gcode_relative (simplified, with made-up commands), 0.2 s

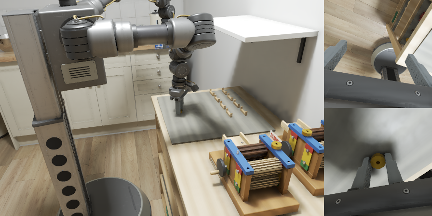R 456 -94 27, 0 1 -100, -69 -72 0, 26. L 552 310 220, 0 0 -100, 0 -100 0, 110. Base. Camera 68 -1049 575, 27 85 -46, 95 -32 -5

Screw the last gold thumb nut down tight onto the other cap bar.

T1 G91 G1 X0.2 Y-0.1 Z-1.2 A0.0 B0.0 C0.0 S1.4
